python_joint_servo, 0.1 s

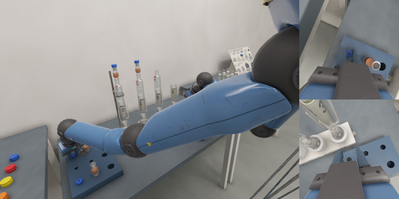R joints -18 14 120 -19 -102 23, 562 -135 144, 55 -15 -82, -26 -97 0, 42. L joints 27 49 43 10 -63 -19, 738 519 49, 49 9 -87, 17 -98 0, 21. Torso joints 515. Camera 41 509 533, 76 -53 -39, -60 -80 -9
right.servo_j([-0.309, 0.237, 2.094, -0.324, -1.789, 0.409])
right.gripper.move(0.042)
left.servo_j([0.478, 0.859, 0.743, 0.167, -1.105, -0.340])
left.gripper.move(0.021)
torso.move(0.515)

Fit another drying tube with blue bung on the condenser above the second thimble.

left.servo_j([0.478, 0.856, 0.772, 0.164, -1.131, -0.335])
left.gripper.move(0.012)
